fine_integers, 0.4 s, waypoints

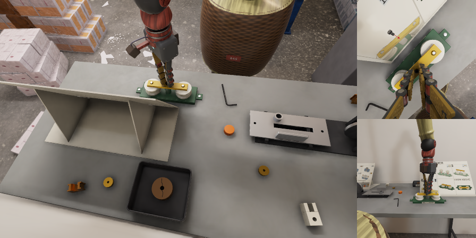R 471 -192 74, -1 0 -100, -63 -78 1, 11. Camera 865 0 567, -46 -20 -87, -29 96 -7
47096,-19154,7387,29616,-10426,-167,1105

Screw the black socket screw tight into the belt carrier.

47076,-19166,7369,29598,-10477,-165,0
